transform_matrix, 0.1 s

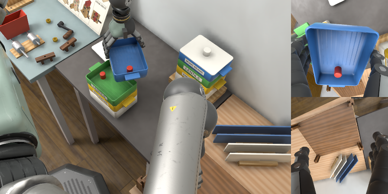R 448 -291 302, 0 0 -100, 0 100 0, 126, tips 0 -75 145, 23 74 147, 0 74 147, -23 74 147. L 508 210 227, 0 0 -100, 98 -22 0, 124, tips 0 75 145, 23 -67 147, 0 -67 147, -23 -67 147. Base. Camera 217 -479 1028, 27 47 -84, 88 -47 2
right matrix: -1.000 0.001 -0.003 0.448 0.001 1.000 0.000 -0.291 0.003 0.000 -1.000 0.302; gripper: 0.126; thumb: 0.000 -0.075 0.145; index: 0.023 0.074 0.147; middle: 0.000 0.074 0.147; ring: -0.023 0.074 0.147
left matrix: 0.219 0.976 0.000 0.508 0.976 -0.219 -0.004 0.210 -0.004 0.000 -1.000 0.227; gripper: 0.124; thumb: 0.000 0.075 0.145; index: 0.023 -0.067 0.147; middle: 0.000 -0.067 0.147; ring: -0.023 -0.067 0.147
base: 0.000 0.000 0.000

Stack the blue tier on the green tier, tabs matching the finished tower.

right matrix: -1.000 0.001 -0.003 0.448 0.001 1.000 0.000 -0.291 0.003 0.000 -1.000 0.303
left matrix: 0.055 0.998 -0.009 0.478 0.998 -0.055 -0.006 0.203 -0.006 -0.009 -1.000 0.220; gripper: 0.109; thumb: 0.000 0.059 0.150; index: 0.023 -0.057 0.149; middle: 0.000 -0.057 0.149; ring: -0.023 -0.057 0.149
